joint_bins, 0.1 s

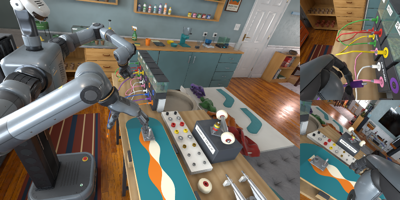R joints -22 85 49 106 -91 82 -172, 445 -419 1175, 0 -1 -100, 100 0 0, 96, tips 17 -13 122, 29 106 123, 6 107 125, -18 107 121. L joints 94 63 -82 106 -99 100 11, 532 152 1066, 57 -11 -81, 41 -82 40, 0, tips 16 -35 107, 24 -52 109, 6 -45 64, -14 -42 57. Torso joints 664. Base. Camera 394 -825 1570, 24 79 -56, 97 -21 12

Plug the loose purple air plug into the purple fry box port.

128 128 128 128 128 128 128 255 128 128 128 128 128 128 128 128 128 128 128 128 125 126 126 122 125 124 125 0 128 128 128 128 128 128 128 128 128 128 128 128 128 128 128 128
